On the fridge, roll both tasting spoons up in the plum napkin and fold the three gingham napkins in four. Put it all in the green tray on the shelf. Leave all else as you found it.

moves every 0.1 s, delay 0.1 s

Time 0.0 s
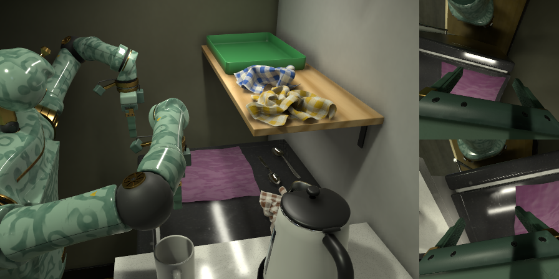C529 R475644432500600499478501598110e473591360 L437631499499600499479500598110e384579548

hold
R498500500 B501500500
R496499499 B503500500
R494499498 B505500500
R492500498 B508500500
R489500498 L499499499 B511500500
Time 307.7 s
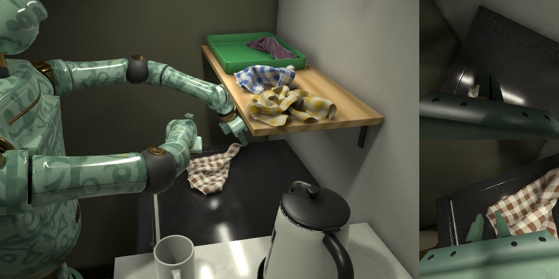C529 R476662507499575567600500502026e470605399 L528660522541590515535500406002e438591530

R502514509504505500500
R502515507503503499500
R501514506
R500512505501500500500
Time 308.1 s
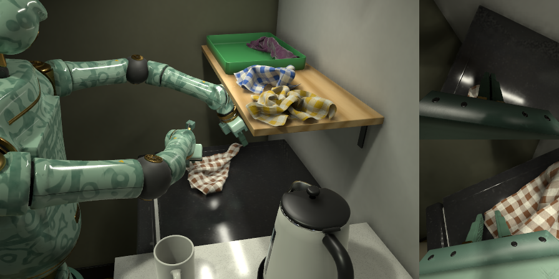C529 R477668510502571570600500497026e466610402 L528660522541590515535500406002e438591530

R501509503501500500500
R501507502
R500507501
hold
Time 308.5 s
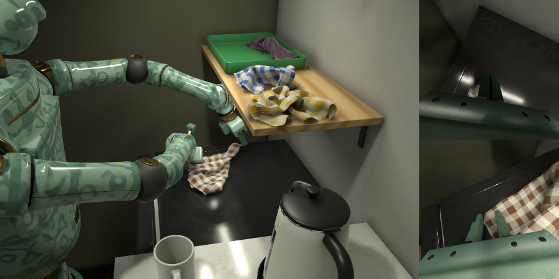C529 R477669511502570571600500497026e465612403 L528659522542590515535500406002e438591530

hold
hold
R500506500499500500494
hold
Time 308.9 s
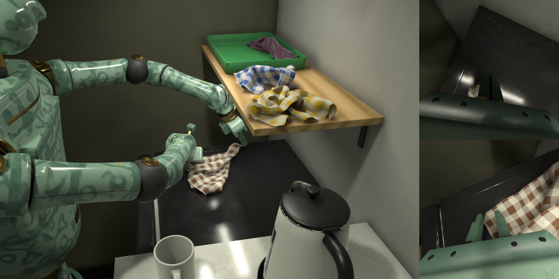C529 R477669511502570572600500497020e465612403 L528660522542590515535500406002e438591530

hold
hold
R501506500498500500495
hold
R501506500499500500494
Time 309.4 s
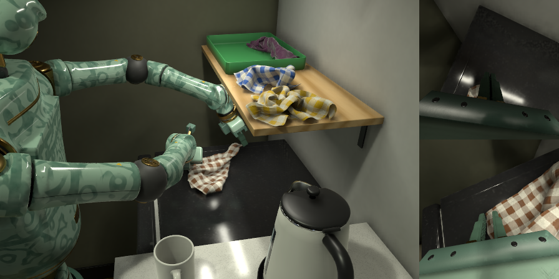C529 R477669511502570571600500497016e465612403 L528660522542590515535500406002e438591530

L500500500
R500506499498500499497
hold
R500506499498501500495
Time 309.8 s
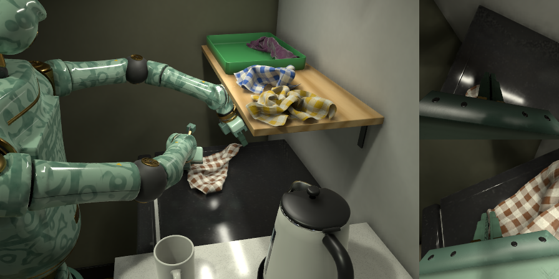C529 R477669512502570571600499498006e465612403 L528660522542590515535500406002e438591530

hold
R500506499499500500500
hold
hold
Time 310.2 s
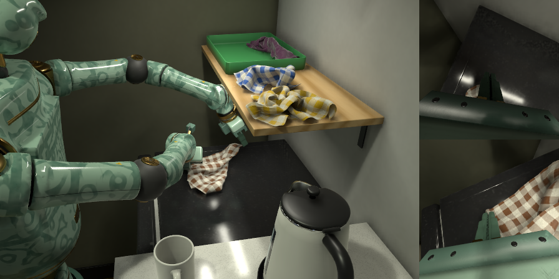C529 R477669512502570572600499497002e465612403 L528660522542590515535500406002e438591530

hold
R500500494498500501500 L500497501501499498500
R501493488497498501500 L498494500502499495500
R501482483496496500500 L496490499503500492500
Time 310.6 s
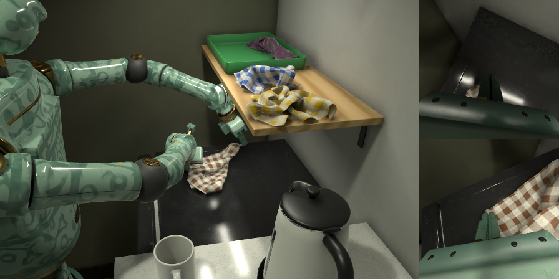C529 R478669509501571570600500498002e467611401 L528659522544588517535500406002e437591532

R500474478496495500500 L493486498503500491500
R499473475496494500500 L490485497503500492500
R499475474495492500500 L488486496502500493500
R499476472494490499500 L486486496502501494500
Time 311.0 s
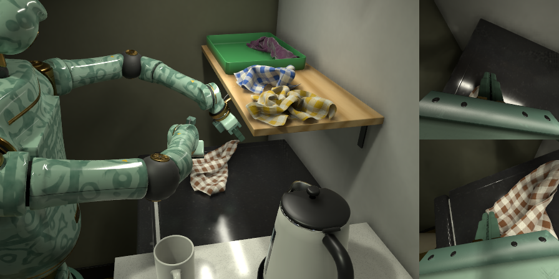C529 R478659500496575566600499507002e474602392 L524653521554581520535500406002e431588538

R498476470493488499500 L484486495502501495500
R498478470493486499500 L481486493502501496500
R498478469492484499500 L480486492502501496500
R498479469492483498500 L479485492501501496500e485492511
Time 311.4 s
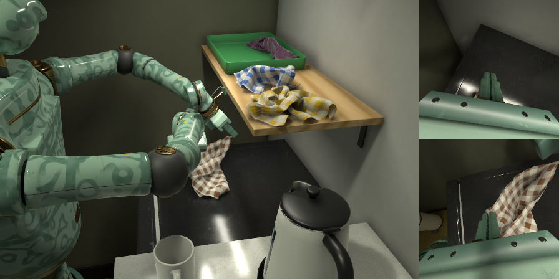C529 R477650487486582556597499525001e478593385 L517647519560577521533500406002e425586543

R498479469492483498500 L479485492501501497500
R498479470493484498500 L479485492501501498500
R498479472493485498500 L480484492501501499500
R499479474493485497500 L481483492
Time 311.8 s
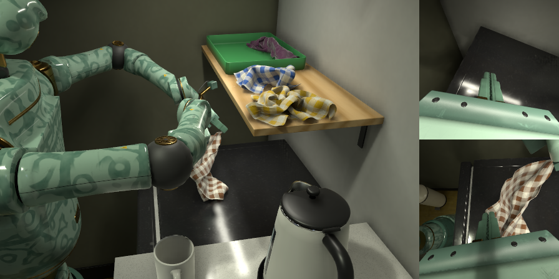C529 R477642475478587544589499546001e480584379 L508640515564574521532500405002e419583547

R499479475494485497500 L482483492500501501500
R499479476494486497500 L482482492
R500479477494486496500 L482481492499502502500
R499478477494485495500 L482480491499502503500
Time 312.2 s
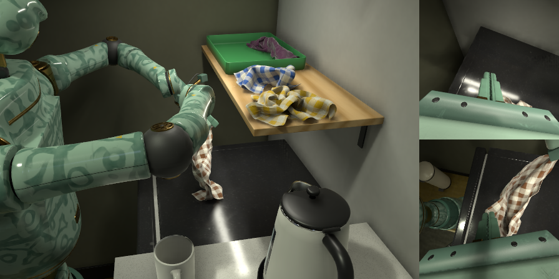C529 R477633465475592531577500563001e481575376 L501633512563575520530500405002e414580550

R499479478495485495500 L482479491499502504500
R500479479495486495500 L483478490499501504500
R501479480495486495500 L483479490499501504500
R501479481495485494500 L483479491499502505500
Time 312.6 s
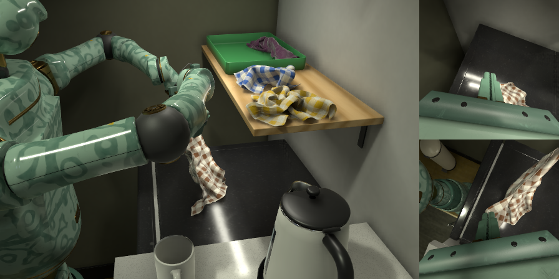C529 R477625456477595519563499578001e479566373 L494624508560578517528500404002e412575551

R501480482495486494500 L484479491498502505500
R502480482496486494500 L485479491498501505500
R502480483496486494500 L486479491499501505500
R503480484497486494500 L486479490499502506500
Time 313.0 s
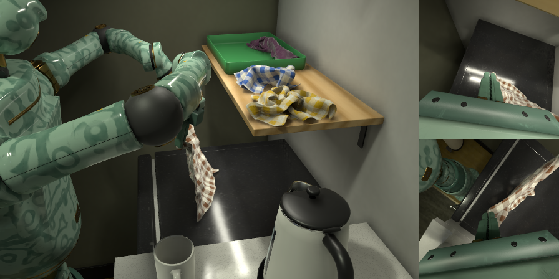C529 R478616449482598510545500589001e477558372 L487615505554583514526500403002e410569551

R503480485497487495500 L487480490499501506500
R503480485498487495500 L488480491498501506500e500482495
R503481486498486494500 L489481491498501506500
R504481487498486494500 L489481491498501506500
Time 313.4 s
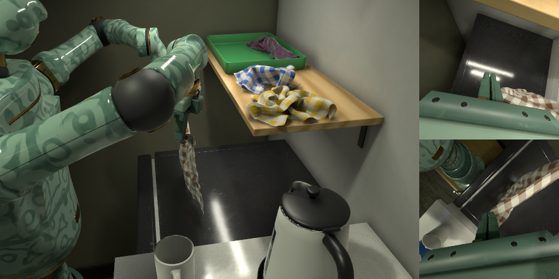C529 R479608443489599504527499596001e474550369 L482607501547587511524500403002e409562549

R504481487498486494500 L489481491499501507500
R504481488499486493500 L490481491499501508500
R503482488499486493500 L490482491498501508500
R502483490499487494500 L491484492498501507500
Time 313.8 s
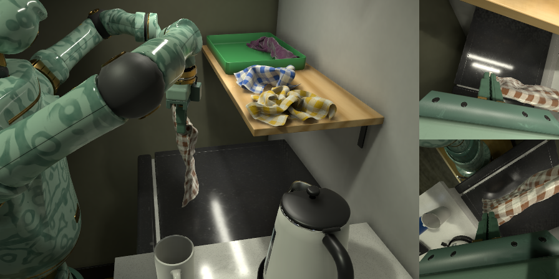C529 R481601438498600501507499600001e471544365 L478599497538592509523500403002e410556546

R502485492499489495500 L493486493499501506500
R502489494499492496500 L495490495500501505500
R502493495499494497500 L497492497500501504500
R501496497
